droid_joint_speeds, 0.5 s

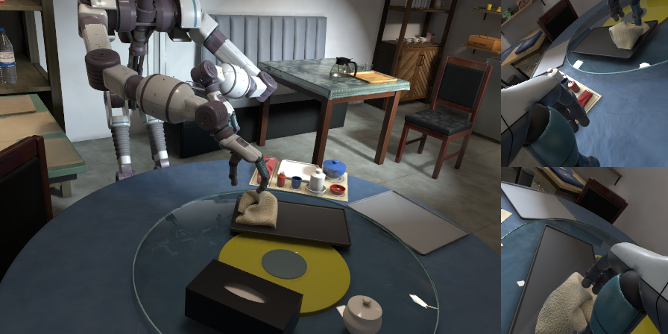R joints 97 12 -82 50 73 -41 4, 986 58 136, 8 6 -100, 81 57 10, 75, tips 21 11 154, 30 106 154, 5 106 155. L joints 60 42 -54 130 19 -109 85, 590 152 145, 0 -1 -100, -89 -46 0, 50, tips 21 -23 153, 30 -93 154, 6 -93 154. Torso joints 483. Base. Camera 2048 -608 794, -76 48 -43, 49 86 9

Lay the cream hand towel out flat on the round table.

[-0.03, -0.02, 0.01, -0.05, 0.00, 0.03, -0.03, 0.37, 0.000, 0.000, 0.000, 0.000, 0.000, 0.000, 0.000, 0.000, 0.000, 0.00, 0.00, 0.00, 0.00, 0.00, 0.00, 0.00, 0.58, 0.000, 0.000, 0.000, 0.000, 0.000, 0.000, 0.000, 0.000, 0.000, 0.000, 0.000, 0.000, 0.000]
